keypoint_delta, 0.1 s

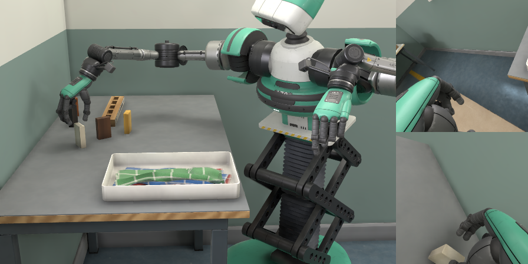R -388 455 1434, 0 100 1, -79 1 -62, 41, tips 15 19 125, 23 74 126, 6 74 125, -10 40 66, -21 39 60. L 292 397 1040, -1 100 0, 52 0 86, 30, tips 15 -16 124, 15 -78 126, 6 -44 74, -10 -40 66, -21 -39 59. Base. Camera 1352, 0 33 94, 100 0 0

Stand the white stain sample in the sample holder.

R501516507494501494508501508t500505500i500495500m500496500l501500499 L500500500502500504498500496t500500500m500500500r500500500l500500500 B500500500
